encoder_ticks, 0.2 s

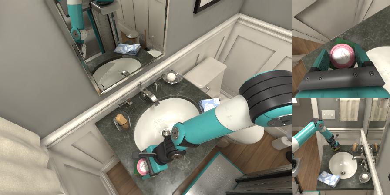R joints -50 66 90 -13 -13 162, 582 402 919, 23 60 -76, 93 -36 0, 70. Torso joints 815. Camera 485 437 1567, 46 -34 -82, -65 -76 -4
1484,2793,3069,1904,1895,3891,70,815

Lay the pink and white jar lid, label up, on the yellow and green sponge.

1484,2793,3069,1904,1895,3891,86,815
